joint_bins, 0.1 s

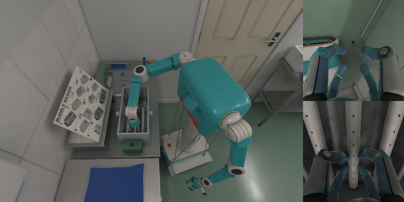R joints 78 25 -76 77 81 -82 -50, 491 -55 855, 0 2 -100, -45 89 2, 22, tips 0 -18 121, 18 0 122, 0 18 122, -18 0 122. L joints -12 24 -32 47 -36 7 -53, 177 371 413, 46 -15 -88, 57 80 16, 40, tips 0 27 123, 26 0 123, 0 -26 123, -26 0 123. Torso joints 441. Base. Camera 533 473 1883, -18 -56 -81, -95 32 -1

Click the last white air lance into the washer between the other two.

128 127 128 126 128 129 127 15 128 124 133 133 128 136 128 133 136 123 128 136 128 128 128 128 128 128 128 80 128 128 128 128 128 128 128 128 128 128 128 128 128 128 128 128
